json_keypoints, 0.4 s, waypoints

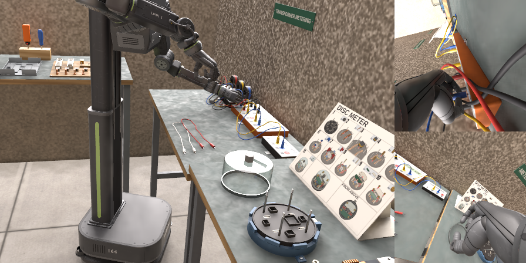R 394 -344 352, 1 0 -100, 98 17 1, 12, tips 14 22 91, 14 57 92, 5 37 62, -8 34 55, -18 33 50. L 531 349 51, 82 35 -45, -48 86 -19, 0, tips 9 -32 88, 15 -48 92, 6 -38 53, -8 -36 47, -18 -35 43. Base. Camera 539 -1632 731, -11 91 -40, 98 16 8
{"right": {"points": [393.5, -344.0, 471.9, 378.5, -346.5, 351.8, 410.0, -341.0, 352.0], "thumb": [14.3, 22.1, 90.7], "index": [14.3, 56.7, 91.8], "middle": [5.4, 36.7, 62.2], "ring": [-8.0, 33.5, 55.4], "little": [-17.9, 32.6, 50.0]}, "left": {"points": [433.3, 306.4, 105.2, 526.7, 357.4, 48.8, 536.2, 340.3, 52.7], "thumb": [8.5, -32.0, 88.2], "index": [15.4, -47.8, 91.6], "middle": [5.5, -38.1, 52.9], "ring": [-8.4, -36.3, 46.7], "little": [-18.0, -35.3, 43.1]}, "base": [0.0, 0.0, 0.000]}

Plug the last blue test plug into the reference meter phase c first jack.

{"right": {"points": [394.8, -343.3, 471.8, 379.6, -346.0, 351.7, 410.9, -340.4, 351.9], "thumb": [14.3, 21.4, 90.6], "index": [14.9, 56.7, 91.7], "middle": [5.4, 36.8, 62.3], "little": [-17.8, 32.6, 50.1]}, "left": {"points": [433.5, 302.3, 100.8, 526.5, 357.7, 48.2, 536.2, 340.4, 50.8], "thumb": [19.2, -56.2, 69.9], "index": [22.6, -21.0, 68.4], "middle": [5.5, -38.1, 53.3], "ring": [-8.5, -36.4, 46.2], "little": [-17.6, -35.3, 43.2]}, "base": [0.1, -0.1, 0.000]}
